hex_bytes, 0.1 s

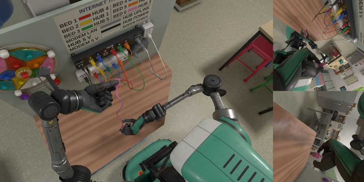R 15 974 202, -86 46 22, -22 4 -97, 18, tips 15 24 124, 15 71 125, 7 44 74, -10 40 66, -22 39 59. L -20 523 240, 87 1 49, 0 -100 0, 2, tips 18 -34 125, 16 -56 125, 7 -45 62, -10 -43 56, -22 -42 51. Base. Camera 1099, 9 92 39, 100 -9 0

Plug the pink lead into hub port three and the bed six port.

8097FF7F8800800800DB980081A8008007E6800800800800800800800800800800800800800800800800FFF800800800800800800800800800800800800800800800800800800
